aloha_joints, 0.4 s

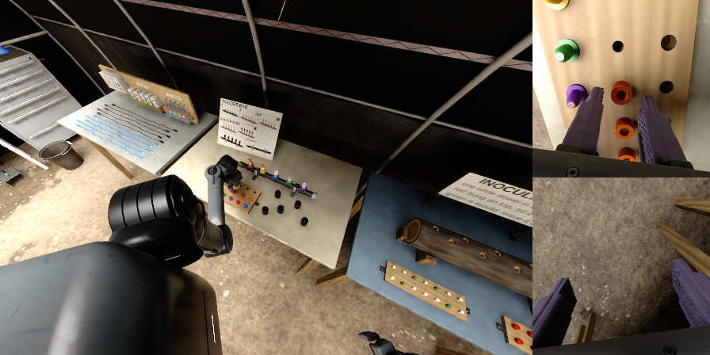R joints 7 -2 -10 92 -2 -99 12, 469 -163 925, 0 0 -100, 0 100 0, 94. L joints 5 1 85 92 -51 -96 -93, 162 608 888, 0 0 -100, 86 51 0, 35. Torso joints 596. Base. Head 73 55. Camera 181 69 1719, 16 55 -82, 96 -29 0
[0.080, 0.014, 1.480, 1.613, -0.899, -1.672, -1.620, 0.38, 0.127, -0.028, -0.181, 1.601, -0.030, -1.731, 0.212, 1.00, 0.596, 0.000, 0.000, 0.000, 1.282, 0.958]

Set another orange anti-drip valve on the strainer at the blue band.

[0.007, 0.038, 1.401, 1.534, -0.867, -1.572, -1.570, 0.38, 0.129, -0.028, -0.181, 1.600, -0.030, -1.731, 0.212, 1.00, 0.596, 0.000, 0.000, 0.000, 1.281, 0.958]
